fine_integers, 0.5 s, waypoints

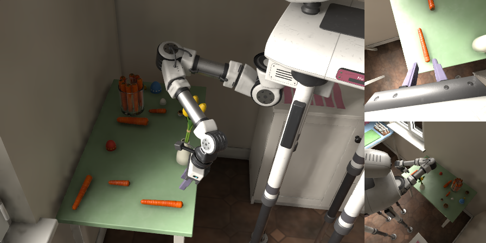R 398 327 149, 37 13 -92, 32 -95 -1, 36. Base. Camera 60 1077 1161, 32 -68 -67, -89 -45 3
39808,32687,14903,-29695,-4846,-6131,3629,0,0,0

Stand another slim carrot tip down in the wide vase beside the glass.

40296,32806,5209,-29413,-5680,-6502,3629,0,0,0
